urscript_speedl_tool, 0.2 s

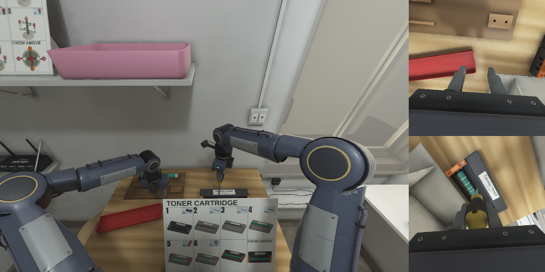R 75 532 432, 0 100 0, 45 0 89, 32. L -214 637 402, 0 100 0, 100 0 1, 42. Base. Camera 764, 0 59 81, 100 0 0

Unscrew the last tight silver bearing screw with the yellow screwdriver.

speedl(in_tool([-0.038, 0.018, 0.002, 0.01, 0.02, 0.95]), a=5) # right
rq_move(255) # right
speedl(in_tool([0.000, 0.000, 0.000, 0.00, 0.00, 0.00]), a=5) # left
rq_move(158) # left
set_base([0.000, 0.000, 0.00])
